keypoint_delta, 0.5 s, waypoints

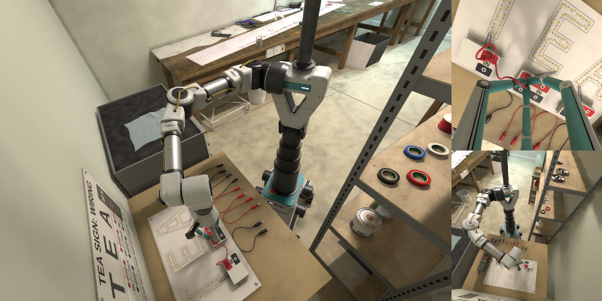R -134 767 298, -2 100 -6, -52 4 85, 2, tips 0 -6 198, 6 3 199, -8 4 198. Base. Camera 835, -8 72 69, 99 11 0

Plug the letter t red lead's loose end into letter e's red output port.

R500517500508500489493501514t500516494i477488489m523487490 B500500500
